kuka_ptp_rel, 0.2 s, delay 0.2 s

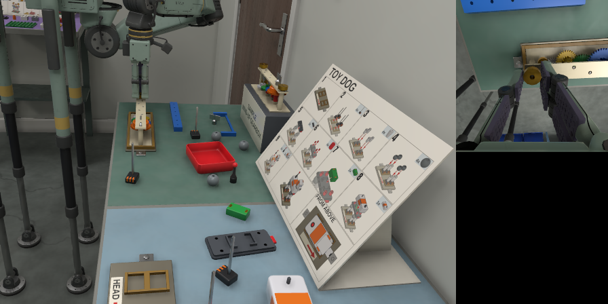R joints -5 107 66 132 61 96 -129, 354 -287 89, 0 0 -100, -5 -100 0, 24. Torso joints 543. Base. Camera 366 -1424 497, 20 86 -46, 98 -17 10

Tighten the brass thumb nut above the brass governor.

PTP_REL {A1 0.25, A2 -0.32, A3 -0.07, A4 -0.12, A5 0.27, A6 0.28, A7 25.32}
GRIP(0.0)
